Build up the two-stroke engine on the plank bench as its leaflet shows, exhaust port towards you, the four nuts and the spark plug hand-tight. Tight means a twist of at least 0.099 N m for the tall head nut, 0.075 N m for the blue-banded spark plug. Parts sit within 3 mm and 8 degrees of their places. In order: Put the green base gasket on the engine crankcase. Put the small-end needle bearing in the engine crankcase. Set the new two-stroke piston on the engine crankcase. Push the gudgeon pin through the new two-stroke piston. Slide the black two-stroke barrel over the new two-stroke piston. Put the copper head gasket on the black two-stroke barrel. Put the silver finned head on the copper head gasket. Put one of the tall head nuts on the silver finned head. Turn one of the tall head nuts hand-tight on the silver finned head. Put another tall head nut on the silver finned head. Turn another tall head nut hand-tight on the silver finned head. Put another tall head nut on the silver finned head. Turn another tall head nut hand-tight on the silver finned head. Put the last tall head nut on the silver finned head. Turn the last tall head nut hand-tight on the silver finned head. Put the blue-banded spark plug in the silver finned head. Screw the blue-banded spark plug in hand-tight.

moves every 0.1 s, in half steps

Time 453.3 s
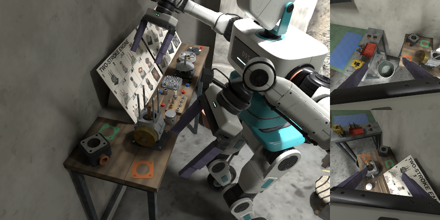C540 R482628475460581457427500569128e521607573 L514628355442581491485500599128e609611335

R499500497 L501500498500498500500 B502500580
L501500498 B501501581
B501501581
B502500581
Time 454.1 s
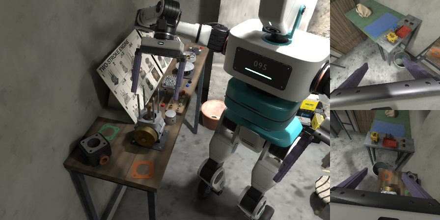C540 R496628413485581443404500527128e483607518 L580628322453581464440500580128e673611349

L499500502 B501500567
B501500561
B501500556
B501500550
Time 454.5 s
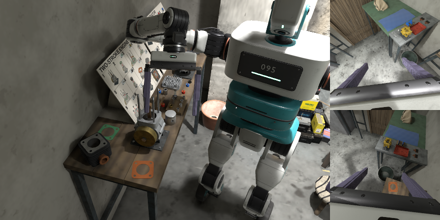C540 R508628392495581441400500508128e477607492 L607628318460581456426500567128e695611363

R499500502 L498500499 B501500543
B501500535
B501500528
L499500502 B501500520
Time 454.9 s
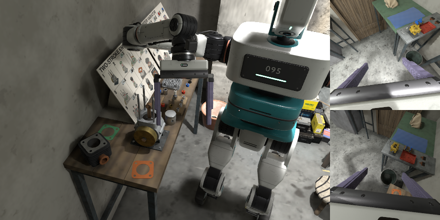C540 R516628382501581441400500498128e475607477 L622628318465581453420500559128e707611373

R499500502 B500500512
L497500501500502500500 B501500505
B509500500
R498500499 B522500499
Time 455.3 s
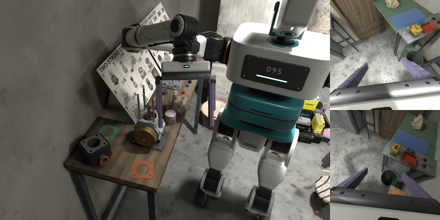C540 R516627380502581441400500497128e474607473 L623627317465580452419500559128e708611374

B536500500
B547500500
B555500500
B558500500
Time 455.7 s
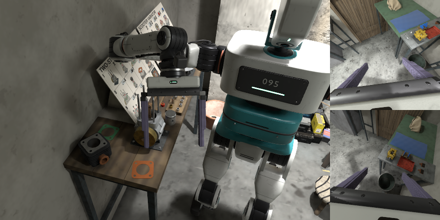C540 R507628360502581441400500497128e466607455 L614628297465581452419500559128e700611356

L499500497 B558500500
B553500500
B545500500
B533500500
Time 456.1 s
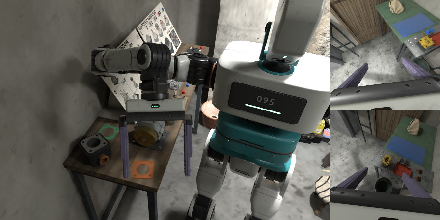C540 R497628339502581441400500497128e456607434 L604628276465581453419500559128e689611335

B520500500
B507500499
B500500495
B498500489
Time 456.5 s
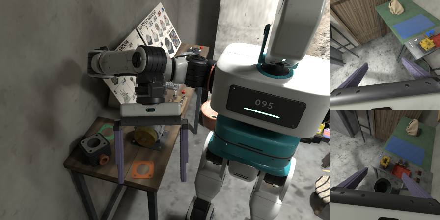C540 R495628338501581441400500498128e453607430 L601628274464581453420500560128e686610329

B500500482
B501500475
R497500501 L497500501 B501500468
L497500501 B501500462
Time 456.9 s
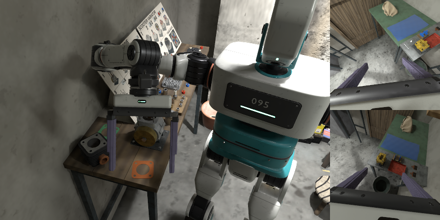C540 R488628346496581441400500506128e454607440 L588628273461581456425500567128e679610323

B501500456
B501500450
B501500445
R499500502500502500500 L499500502 B501500440
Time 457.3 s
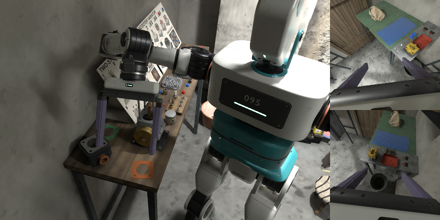C540 R476628363487581442403500522128e457607460 L563628275454581463437500578128e662610310

B501500436
B502500431
B502500427
B501500424
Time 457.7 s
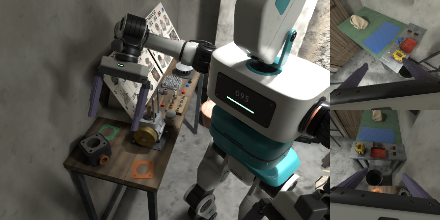C540 R464628388474581447410500544128e467607487 L531628283447581474455500589128e635610296

B501500422
B501500420
B501500419
B502500418
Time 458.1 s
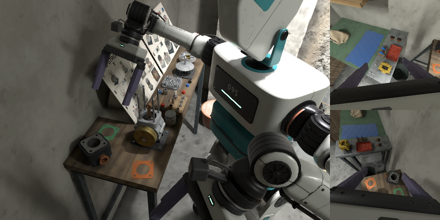C540 R458628419462581455423500564128e485607514 L497628302442581487479500598128e602610288

R502500501 L499498502 B502500417
B501499417
B501499418
B502500420
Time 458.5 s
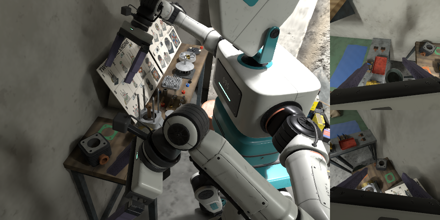C540 R461628453452581466442500582128e511607537 L468628329441581502504500600128e566610289

B502500422
B501500425
B501500428
B501500431
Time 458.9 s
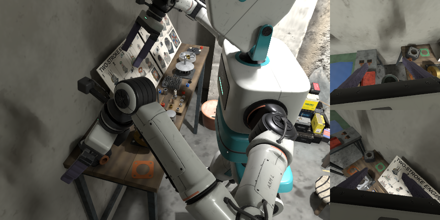C540 R470628480445581478462500593128e538607552 L448628359443581516527500596128e534610298

L501500498 B501500435
B501500440
L501500498 B501500445
B501500451
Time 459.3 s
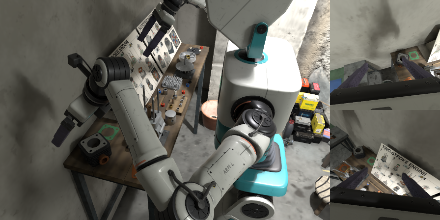C540 R481628501442581488480500598128e562607558 L438628384447581526544500590128e511610310

R498500499 B501500457
B500500462
B500500468
L501500498 B501500475
